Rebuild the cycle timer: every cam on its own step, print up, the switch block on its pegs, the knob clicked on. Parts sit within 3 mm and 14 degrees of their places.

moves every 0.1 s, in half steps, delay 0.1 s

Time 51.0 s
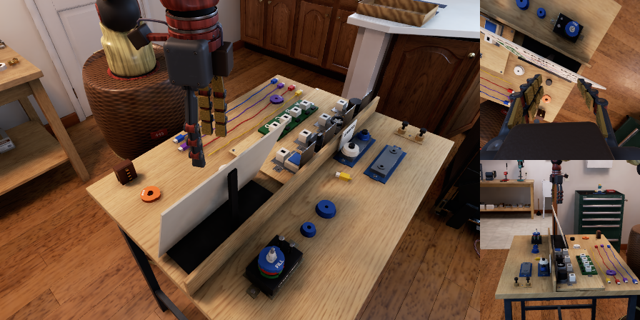C543 R483576347501600499473499404072e435481438

R415550562502552501500
R421560559502552501500
R425568556502552501500
R429576551502552501500
R433580549501552503500
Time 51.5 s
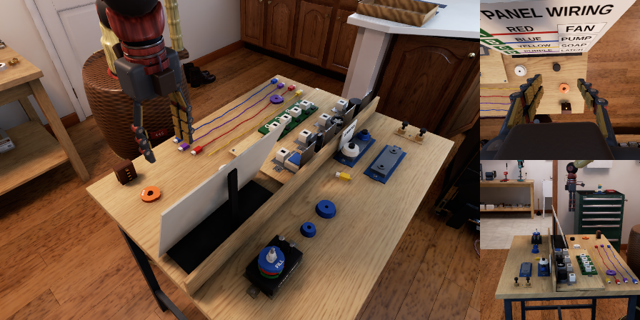C543 R461592363501600500430500428072e424474449

R438584547501552503500
R444590544500552500500
R449594539500552500500
R453596535499552502500
R460596529499550502500
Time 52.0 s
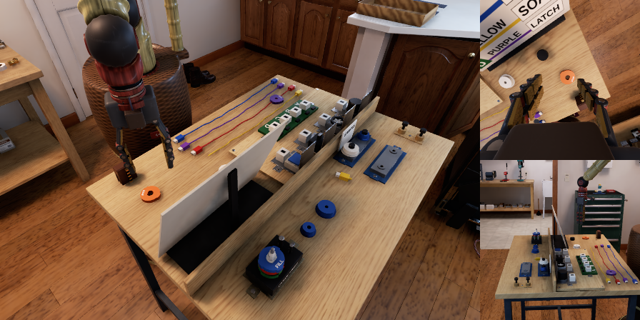C543 R444619375500600500403500475072e420478446

R469592525500546500500
R478570518500534500500
R487548513500522500500
R494520508498512499500
R497504505
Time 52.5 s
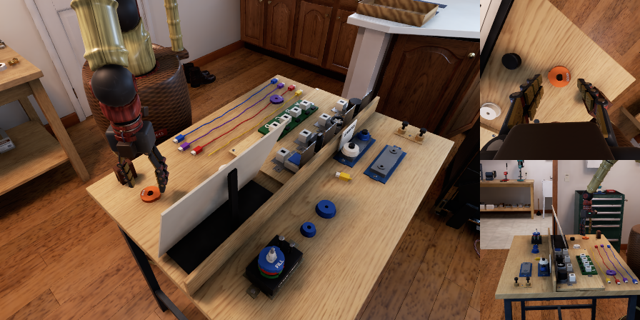C543 R438639379500600500400500507072e421485439

R497496501499500502500
hold
R500496500
R500498500
R499508497500494500500
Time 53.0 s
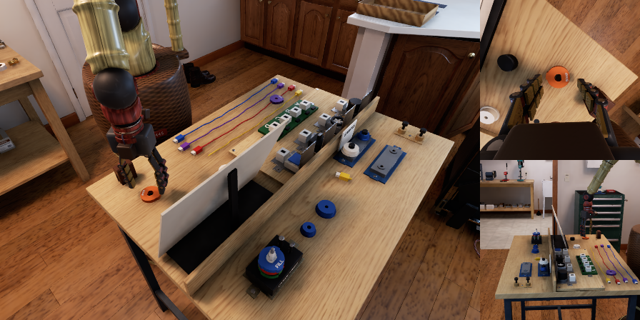C543 R438640380500600500400500509072e421485439

R500518496500488500500
R499524497500490500500
R498520499
R497512501
R499500502
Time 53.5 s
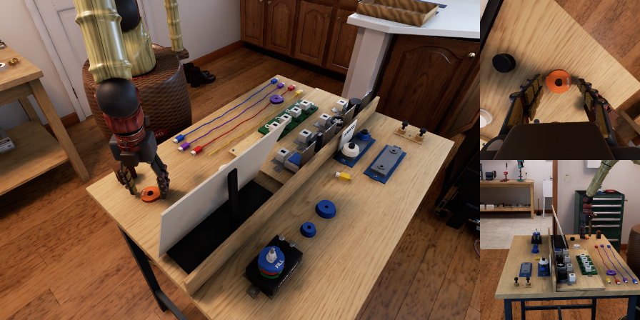C543 R438645379499600500400499503072e422489435

hold
hold
hold
hold
R500498500
R502498501
